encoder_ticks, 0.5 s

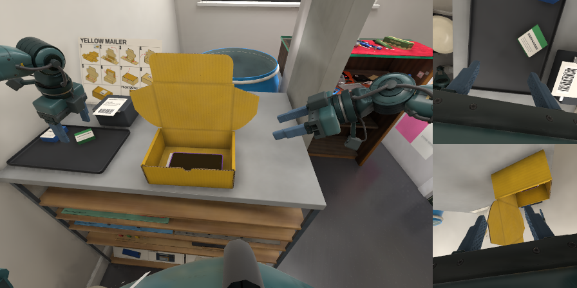R joints 101 56 -106 102 -44 38 -52, 507 -115 1007, 22 79 -58, -96 27 1, 64. L joints 113 61 -120 83 -91 83 -74, 507 460 957, 6 21 -98, 100 -7 5, 82. Torso joints 366. Base. Head 6 43. Camera 112 8 1299, 73 7 -68, 10 -100 0
3193,2683,836,3208,1542,2481,1454,64,3334,2745,688,2997,1017,2991,1210,82,366,0,0,2048,2113,2536

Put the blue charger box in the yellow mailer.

3193,2682,836,3207,1542,2481,1454,64,3259,2666,670,2667,1007,2904,964,82,366,0,0,2048,2114,2537
